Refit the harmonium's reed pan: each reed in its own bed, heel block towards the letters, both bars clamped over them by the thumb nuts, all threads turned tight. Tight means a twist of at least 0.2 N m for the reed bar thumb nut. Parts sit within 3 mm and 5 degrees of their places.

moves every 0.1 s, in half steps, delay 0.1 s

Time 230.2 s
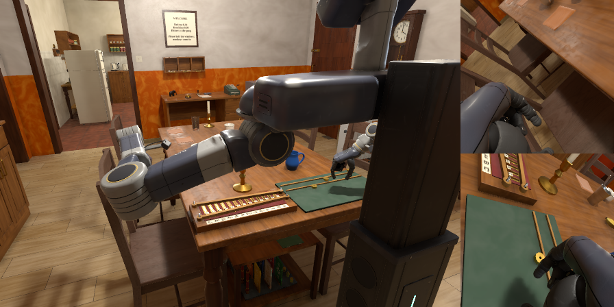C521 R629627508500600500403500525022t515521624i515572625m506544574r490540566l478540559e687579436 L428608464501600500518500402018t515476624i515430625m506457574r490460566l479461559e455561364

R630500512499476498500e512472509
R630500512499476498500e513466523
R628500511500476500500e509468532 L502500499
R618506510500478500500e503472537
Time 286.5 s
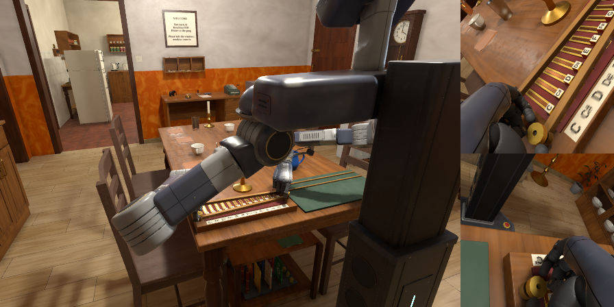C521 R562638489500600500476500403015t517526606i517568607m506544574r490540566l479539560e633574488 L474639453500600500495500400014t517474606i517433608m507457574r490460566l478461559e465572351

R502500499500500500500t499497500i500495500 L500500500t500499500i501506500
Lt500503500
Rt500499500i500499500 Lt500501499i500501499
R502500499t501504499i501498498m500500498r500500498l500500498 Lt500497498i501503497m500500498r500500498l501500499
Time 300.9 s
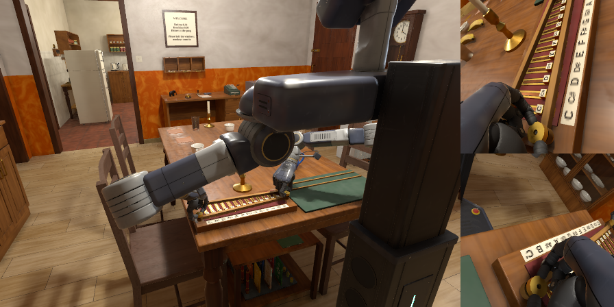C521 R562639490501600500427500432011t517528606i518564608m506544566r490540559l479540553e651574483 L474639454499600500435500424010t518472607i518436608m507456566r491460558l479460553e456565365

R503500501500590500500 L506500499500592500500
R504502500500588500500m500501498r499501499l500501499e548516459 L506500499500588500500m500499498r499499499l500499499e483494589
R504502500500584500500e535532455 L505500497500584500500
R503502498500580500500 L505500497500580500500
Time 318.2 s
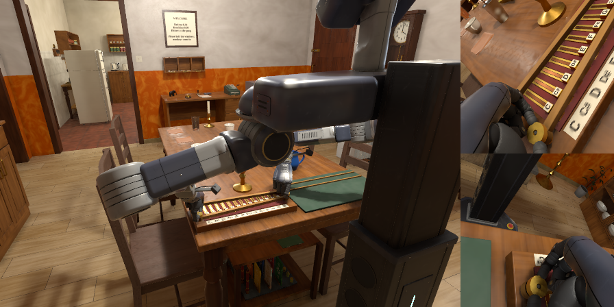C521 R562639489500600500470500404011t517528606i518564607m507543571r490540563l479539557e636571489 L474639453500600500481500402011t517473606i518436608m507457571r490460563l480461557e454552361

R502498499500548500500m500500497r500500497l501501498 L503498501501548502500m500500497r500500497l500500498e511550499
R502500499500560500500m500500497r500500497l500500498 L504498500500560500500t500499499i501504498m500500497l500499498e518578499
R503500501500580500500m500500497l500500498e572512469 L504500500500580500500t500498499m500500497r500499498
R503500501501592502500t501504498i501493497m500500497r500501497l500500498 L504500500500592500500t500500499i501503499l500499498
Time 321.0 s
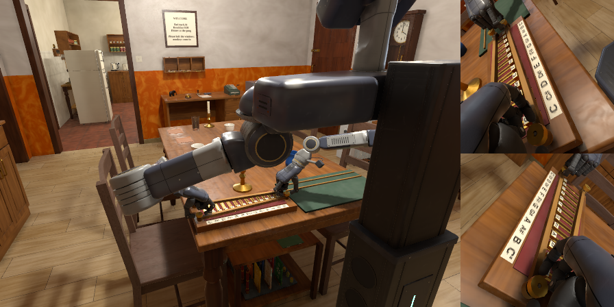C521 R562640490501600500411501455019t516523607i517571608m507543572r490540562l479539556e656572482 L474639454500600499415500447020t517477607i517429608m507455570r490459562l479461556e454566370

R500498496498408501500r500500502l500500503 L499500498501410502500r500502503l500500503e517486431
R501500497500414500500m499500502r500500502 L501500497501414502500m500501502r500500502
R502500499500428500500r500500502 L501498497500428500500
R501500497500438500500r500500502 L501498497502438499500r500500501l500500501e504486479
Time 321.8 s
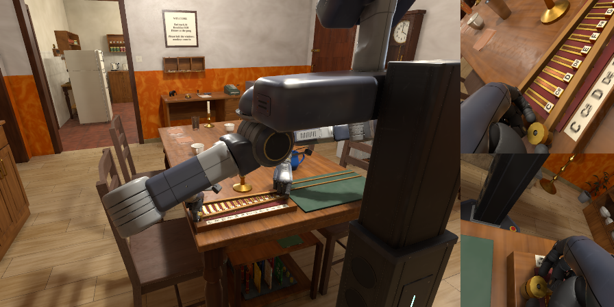C521 R562639489500600499484499401015t518526607i518567608m506543574r490540566l479539560e631569491 L474639453500600500494500400014t517474607i517433608m507457574r490460566l478461560e460565354

Ri500495500 Lt500502500i501505500
Rt499497500i501495500 Li501505500
Rt499497499i501494499 Li500501500
Rt499501499i500498499m500500499l500500499 Lt500497499i500502499m500500499r500500499l501500499
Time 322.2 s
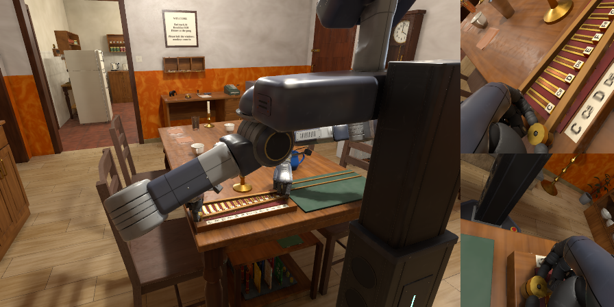C521 R562639489500600499484499401013t518525607i518563609m506543574r490540566l479539560e631569491 L474639454500600501494501400013t517476607i518437608m507457574r490460566l478461560e460565353

Rt499505498i500497497m501500497r500500498l500500498 Lt500494498i500504497m500500497r500500497l501500497
R503498501t500508498i501495497r500500497l500500497 Lt500493498i501506497
Rm500500497 Lm500500497r500500497
R502498499502514499500i501493497m500500497r500500497l501500497 L503500498500516500500t500493498i501508497m500500497r500500497l500500498
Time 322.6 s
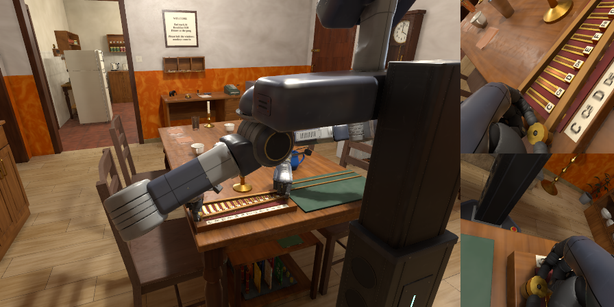C521 R562639489500600499484499401011t518528606i518564608m507543571r490540563l479539557e631569491 L474639454500600500494500400011t517473606i518437607m507457571r490460563l479461557e460565353

R502498499502540499500t500503499i501495499m500500497r500500497 L503500498498540501500m500500497l500500498
R502500499501556502500t500502499i501496499m500500497l501501498e554512486 L502500499498554501500m500500497r500500497l501499498
R503500501501560502500m500500497r500501497l500501498 L503500501500560500500m500500497r500500497l501499498e494512522
R503500501500572500500i500496498 L503500501500574500500e507558521
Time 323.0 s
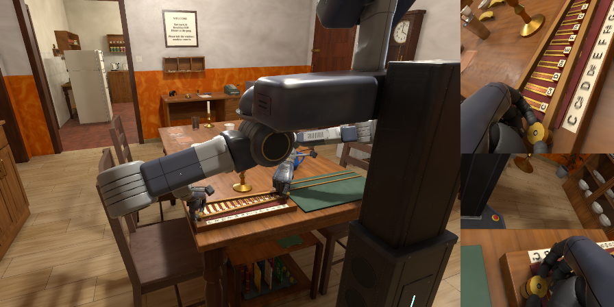C521 R562639489500600500449500414011t518528607i518564608m506543568r490540560l479540555e642571488 L474639454499600499458499409010t518472607i518436608m507457567r490460560l479460554e456560359

R503500501500586500500i500495498m500501498 L504500500500588500500t500494497m500500497r500499497l500500498
R503500501500592500500t500503498r500501499l500501499e577510462 L504500500502592499500
R503500501500590500500t500504498i501494498m500501498r500501498l500501498 L504500500499590498500m500499498l500500498
R504500500500586500500t500502499i501496499e554514461 L505500497500588500500e482496588
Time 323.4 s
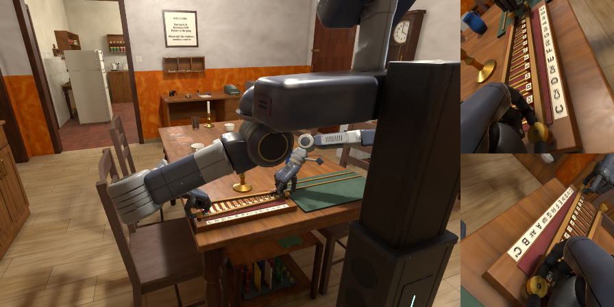C521 R562640490501600500406501465011t518528607i518564608m506545565r490542558l478541553e657573481 L474639454500600500410500456010t518472607i518436608m507457564r491459557l479460552e454567372

R503500498501582502500i501495498e541526459 L505500497500584500500m500499499r499499499l500499499
R503500498501580502500t500503498 L505500497500578500500
R503500498500578500500t501504498i501493497m500500499r499501499e512554452 L505500497500576500500e496488580
R503500498500582500500t501505498 L504500495499582503500m500499499r500498499
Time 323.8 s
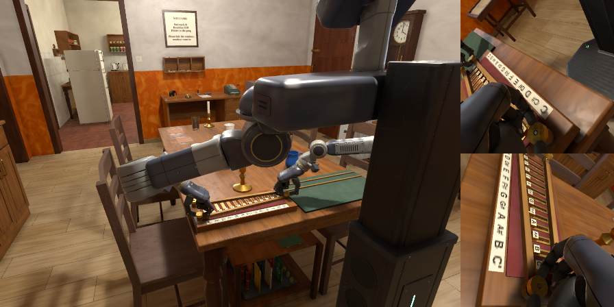C521 R562640490500600500402500519011t518528607i518564608m506545564r490542557l478541552e664577474 L475639454501600501400501509011t518472607i518436608m507456564r490459556l479459551e452565386

R502500499500588500500i501492497l500500499 L504500495499588503500e506480584
R502498499500570500500t501506497i501492496m500500499 L504500495500568500500e505476566
R502498499502534499500 L503500496500532500500
hold
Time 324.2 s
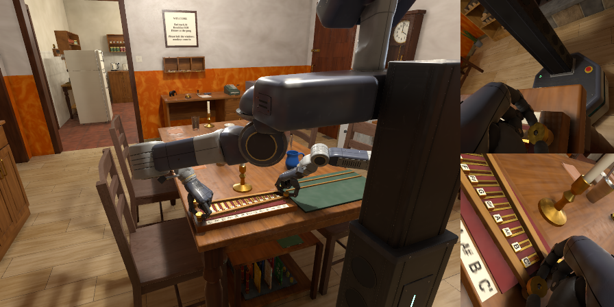C521 R563639490499600500426500568011t518528607i518563608m506545563r490543556l478542551e660596459 L475639454501600500420500560011t518472607i518437608m507455563r490457556l478459551e453560403

hold
Rt500505498i501494497 Lt499496498i501506497
R500498500500492500500t500502499i500498499 L503500496500492500500t500498499i501502499
R499500498499460498500t500499500i500501500 L501500497500468500500t500501500i500499500
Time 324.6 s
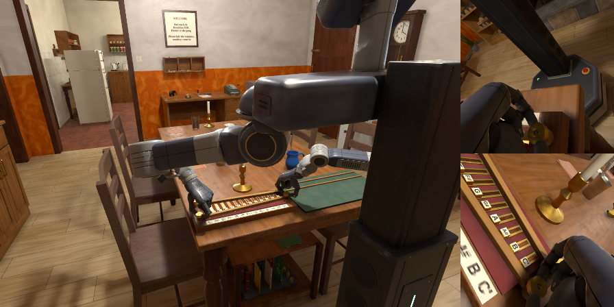C521 R563639490499600500425499566011t518528607i518563609m506545563r490543556l478541551e660596459 L475639454501600500419501559011t518472607i518436608m507455563r490457556l478459551e453560403

R499502498499428498500t500498500i500502500 L501500497501444502500t500502500i500498500e494508456
R499502498499418498500t500496500i500503500 L502502499501434502500t500504501i499497500
R503500501500420500500t499495500i499504500 L499502498498434501500t500505500i499496500
R501500502500424500500t498494500i499506499m500499505r500499502l500499504e485436554 L499500498500436500500t499505500i499495499m500501505r500502504l500500503e499508441
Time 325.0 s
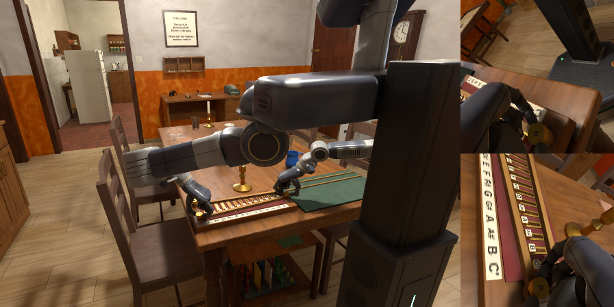C521 R562640489501600500401501515017t518524607i517567609m506545563r490543556l478541551e664576474 L475640454500600499402500518017t518476608i517433608m507455563r490457556l478459551e452563391

R499498503500424500500t499498499m500498507r500498506l500499503 L500498500503436501500t499502499m500502507l500501503
R500498500500420500500t499501499i500502499m500499509r500500505l501498506 L499498498501436502500t500499499m500502507r500502507l501502506
R499498498498416501500m500500506r500499503l501500503 L499498498500436500500t500498499i500499500m500500506l500502504e506504437
R500498496498406501500m500501504r500500502l500500503 L499498498500428500500m500500505r500500504l500500503
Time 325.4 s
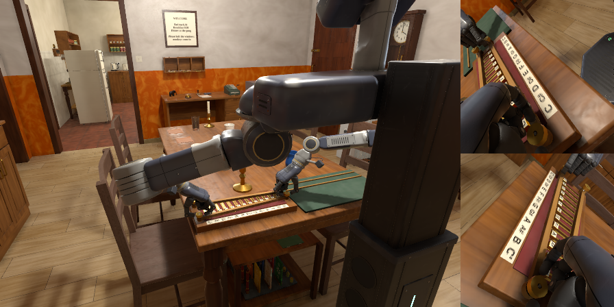C521 R562640490501600500410501456019t517523606i517571608m506543572r490541562l478540556e655573482 L475639454500600500405500468019t517477607i517430607m507457570r490460562l479461557e452564377

R501498497500396500500r500500502l500500502 L497498499500418500500r500500502l500500502e514498426
R501500497500390500500r500500502 L499500498503414501500r500500502
R500498496500394500500t500503500i500497500m500500501r500499503l501499502e396478535 L498500497501418502500t500497500i500503500r500500502l501501502e512476443
R500498496500434500500t501504500i501495500 L501498497502446499500t500495500i500505500
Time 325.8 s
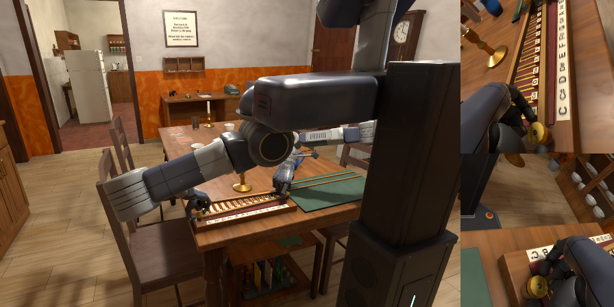C521 R562640489500600500462500408019t517523606i517571608m506544573r490541564l478540558e640572488 L474640454500600500437499423018t517477606i517429607m507457574r490460565l478461558e455563364

R502500499500476500500t501504500
Rt500498500i501495500 L504498500i500505500
R504500500i500495500 Lt501500500i500505500
Ri500495500 Lt500503500i501505500
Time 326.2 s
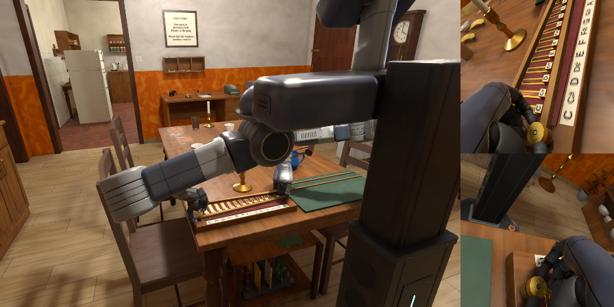C521 R562639489500600500481500402014t517525606i518565608m506544574r490540566l479539559e632569491 L474640454500600500450500414012t517473607i517435608m507457574r490459566l479461560e456561360

Rt500499500i500499500 Lt500499499i500502499
Rt500504499i501497498m500500499 Lt500491497i501507496m500500498r500500498l500499498
Rt501510497i502492495m500500497r500501497l500500498 Lt501485494i502513492m500500497r500500497l500500497
Rt501516494i502486492r500500497l501500497 Lt502484494i503515492m500500497l501500497
R502500499500506500500t501515495i502485492m500500497 L502498499500504500500t502483493i503517491m500500497r500500497l501500497
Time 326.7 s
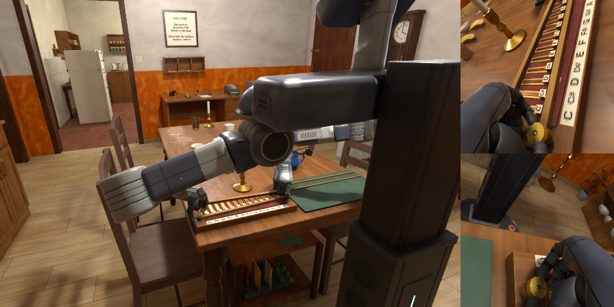C521 R562639489500600500481500402012t517527606i518563607m506544572r490540564l479539558e632569491 L474640454500600500450500414011t517472606i518436607m507457572r490459564l479461557e456561360

R503500501500544500500t501516494i503483491m500500497r500500497l501501497e541506491 L502498499498532501500m500500497r500500497
R501500502500586500500m500500497 L504500500500568500500m500500497l500500498
R503502501500606500500m500500497r500500497l500500498e599520463 L506500499500584500500m500500497r500500497l500500498e486518565
R506502499500608500500t503515493m500500497r500501497l500500498 L506500499500586500500
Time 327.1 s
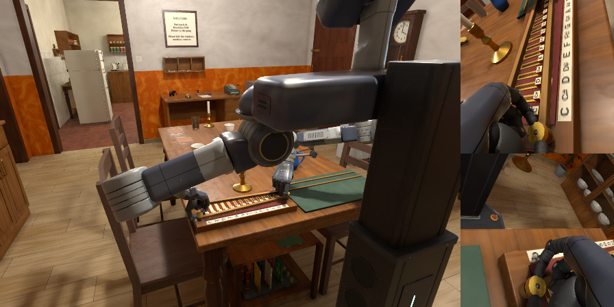C521 R561639490500600500449500414010t516528606i527562608m507544569r490540561l479540555e641571488 L474639454500600500429500430010t518472607i518436608m507457569r490460561l479461555e455564365

R506502499501598502500t506515493m500500497l500500498e581506460 L505500497500580500500m500500497r500499497l500499498e486500578
R505502497501588502500 L505500497500570500500
R504502495500582500500t508514493i491484490m500500497r500501498l500501498e547512465 L505500497500566500500
R504504495500578500500t509514492i491483489e535532460 L505500497500564500500m500499498r499499498l500499499
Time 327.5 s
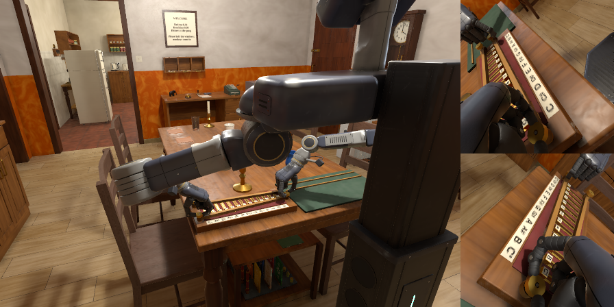C521 R562639491501600501402501480007t513530607i530561608m507544565r490541558l479540553e661573478 L475639454500600500401500489010t518472607i518436608m507457565r491459558l479460552e452564384

R502504495500578500500 L505500497500560500500
R502504495500578500500i498481488m500501499r500501499l500501499 L504500495500562500500e501486564
R503504496501582502500i500482489e491592430 L504500495498566501500m500499499r500499499l500499499
R501504497501586502500t503513493i501483490 L504500495498566501500t501486494i503515492
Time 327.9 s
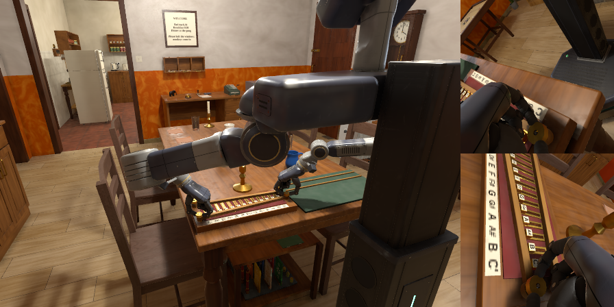C521 R563639490501600500405501531010t519529607i520564609m507544563r490542557l478541551e664581471 L475639454501600501405500530011t518472607i518436608m507456563r490458556l478459552e452562395

R500502500500560500500t501506498i502493497 L503500496500546500500t500494497i501507497
R500502500500524500500t499500500i502500500m500499501r500499500l500499501 L503500496500520500500t499500500i500499500m500501501r500501500l500501501
R499502498502506499500t499499500i501502500 Lt499502500i499498500
Rt499497500i500504500 Lt499504501i500496500
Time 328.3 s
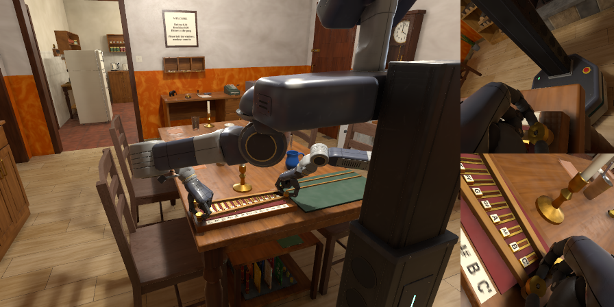C521 R563639490500600500427500568011t519528607i519564609m507544563r490542556l478541551e660596459 L475639454501600500421500561011t518472607i518436608m507455563r490458556l478459551e453560403

Rt500496501i501505500 Lt499505500i499496500
Rt499494501i499506500m500500504r500499502l501499502 Lt499506501i499494500m500500504r500501502l501500502
Rt499496499m500500506r500499506l501499504 Lt499503499m500500506r500501506l501502503
Rt499499498i498502499m500500506l501499503 Lt500500499i500498499m500500506r500501505l501501505
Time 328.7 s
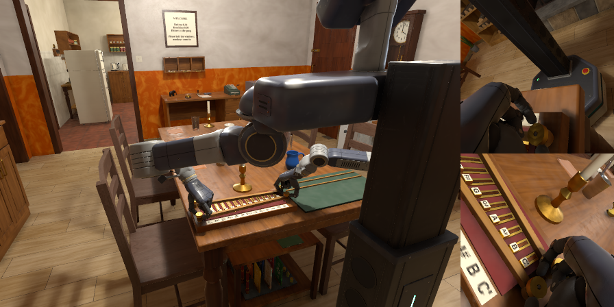C521 R563640490500600500427500569019t518523608i519570609m507544566r490541558l478540553e659596459 L475640453501600500421501561020t517478608i517430609m507456566r490459557l478459553e453560403

Ri498500499m500500506 Lm499500506l500501503
Rm500500505r500500502l500500503 Lt500498499m499500505r500499504l500500502
Rr500500502 Lr500500504l500500502
Rr500500502l500500503 Lr500499503
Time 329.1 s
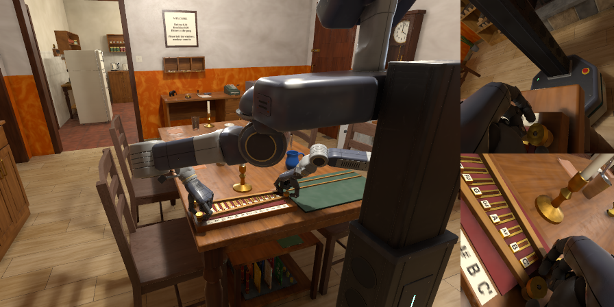C521 R563640490500600500427500568020t517523606i517571608m507543573r490540563l478539557e659596459 L475640453501600500421500561019t517477607i517429608m506456573r490459563l478461557e453560403

Rr500500502 Lr500500502l501500502
Rr500500502l501500502
Ll501500501
Ll500500501
R501500497500486500500 L502498499500488500500
R500500496500452500500 L500498500500460500500e495504471
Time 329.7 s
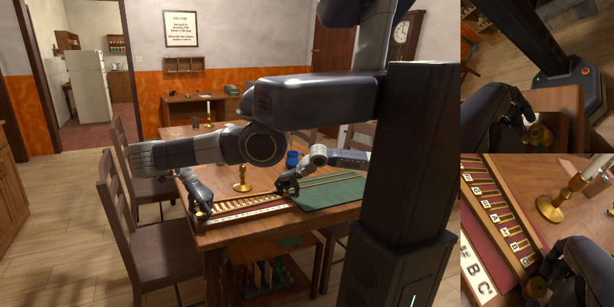C521 R563640490500600500426500567020t517523606i517571608m507544574r490540566l479539560e660595460 L475639453500600500420500560019t517477606i517429608m506456574r490459566l479461559e453561402

R501500497500424500500 L500498500499438503500
R500498500498420501500 L499498498498434501500
R500498500498424501500 L500500500502438499500e497510442
R500498500501428502500e484438550 L500500500502440499500
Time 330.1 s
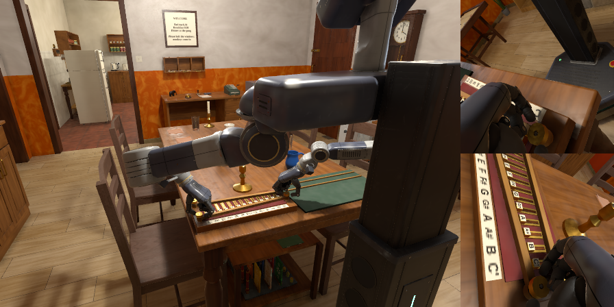C521 R562640490501600500402501520020t517523606i517571608m507544574r490540566l479539560e663575476 L475639454500600499402500519019t517477606i517429608m506456574r490459566l479461559e452563390

R499496503501426502500 L499498498500438500500
R499496498498422501500 L501498497500436500500
R498498497498416501500 L499498498501434502500e508504436
R498500497498406501500 L499500498501424502500
